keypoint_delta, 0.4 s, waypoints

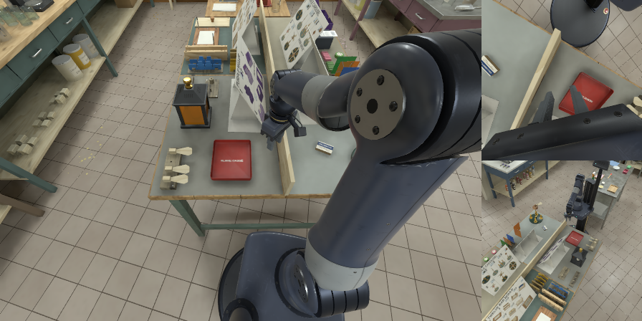R 114 523 407, 0 100 -1, -69 0 -72, 34. Base. Camera 1590, 0 84 54, 100 0 0

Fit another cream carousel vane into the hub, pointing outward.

R364533497482500512514500491 B500500500
